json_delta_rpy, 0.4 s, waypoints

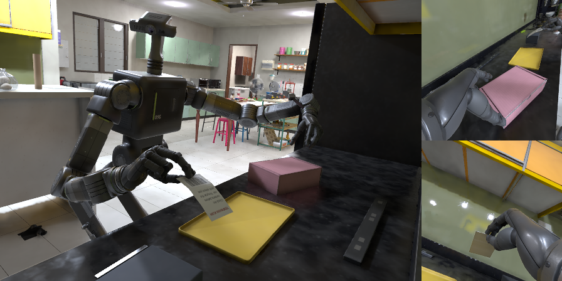R 525 -448 160, 96 19 -20, 21 -3 98, 0, tips 15 41 123, 23 52 125, 6 54 125, -11 42 56, -22 41 51. L 613 191 136, -21 -46 -86, -71 68 -19, 96, tips 15 12 123, 24 -106 124, 7 -105 125, -10 -40 66, -21 -39 60. Base. Camera 841 -918 371, -48 85 -23, 86 51 8

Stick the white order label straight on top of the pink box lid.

{"right": {"position": {"x": 1.7, "y": 112.3, "z": -0.7}, "rotation": {"roll": -0.1, "pitch": 0.0, "yaw": -3.8}, "thumb": {"thumb_x": 0.3, "thumb_y": 6.0, "thumb_z": -2.1}, "index": {"index_x": -1.0, "index_y": -3.4, "index_z": -2.0}, "middle": {"middle_x": 0.0, "middle_y": -2.0, "middle_z": -1.0}, "ring": {"ring_x": -0.2, "ring_y": 0.1, "ring_z": -0.3}, "little": {"little_x": 0.6, "little_y": -0.8, "little_z": 0.3}}, "left": {"position": {"x": -0.2, "y": -0.1, "z": 0.2}, "rotation": {"roll": 0.0, "pitch": -0.1, "yaw": 0.0}, "thumb": {"thumb_x": 0.1, "thumb_y": -1.0, "thumb_z": -0.1}, "index": {"index_x": -0.1, "index_y": 0.0, "index_z": 0.2}, "middle": {"middle_x": -0.1, "middle_y": -0.2, "middle_z": 0.0}, "ring": {"ring_x": -0.1, "ring_y": 0.1, "ring_z": -0.8}, "little": {"little_x": -0.4, "little_y": 0.1, "little_z": -0.5}}}
